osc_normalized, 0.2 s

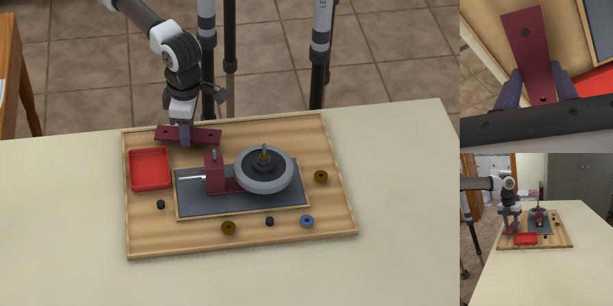R 631 -75 46, 0 0 -100, 100 9 0, 41. Base. Camera 1763 281 1227, -67 -15 -73, -21 98 -1

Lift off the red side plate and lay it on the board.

[-0.010, -0.002, -0.083, 0.000, 0.000, 0.000, 0.43, 0.000, 0.000, 0.000]
